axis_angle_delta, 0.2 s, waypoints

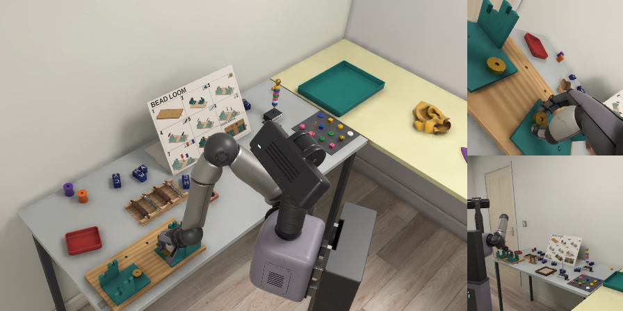R 421 -41 838, 0 0 -100, 92 -40 0, 19, tips 12 23 104, 21 54 106, 4 56 105, -8 34 52. Base. Camera -48 847 2210, 22 -70 -68, -93 -35 7

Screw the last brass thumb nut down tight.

position: 0.0 -0.1 0.0; rotation: 0.03 0.05 -1.00 1.0; gripper: 0.5; thumb: 0.3 2.1 -0.7; index: -0.3 -1.3 -0.4; middle: 0.0 -1.0 -0.4; ring: 0.0 0.0 -0.2
base: 0.0 0.0 0.0
